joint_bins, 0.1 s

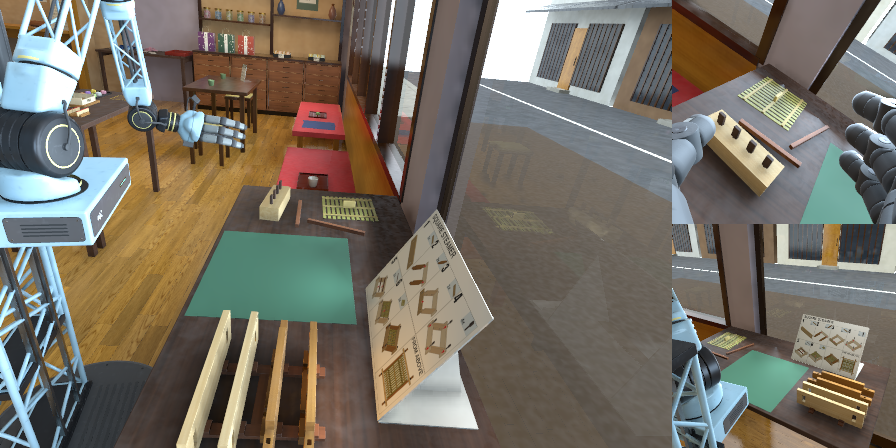R joints -69 28 2 140 64 -69 56, 456 435 288, 95 17 -27, 26 -90 35, 117, tips 0 -74 176, 30 66 178, 0 66 178, -30 66 178. Torso joints 544. Camera 479 -937 663, 23 86 -45, 97 -21 9

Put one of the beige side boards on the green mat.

130 128 122 126 132 135 128 169 128 130 127 128 125 128 128 125 128 128 125 128 128
